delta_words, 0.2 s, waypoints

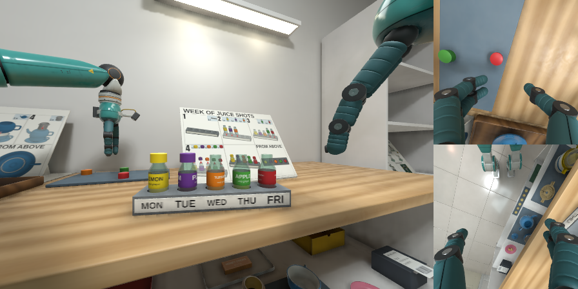R 188 -4 112, 0 100 0, -70 0 72, 126, tips 0 -75 146, 12 74 147, -12 74 147. L -339 19 459, 0 100 0, 52 0 -85, 61, tips 0 40 145, 12 -38 146, -12 -38 147. Base. Head 46 0. Camera 125, 0 0 100, 100 0 0

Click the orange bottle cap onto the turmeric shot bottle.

R right 0 L left 46 down 8 away 27 tipaway 1 ccw 1 open 1t500501501i500500500m500499500 B500500500
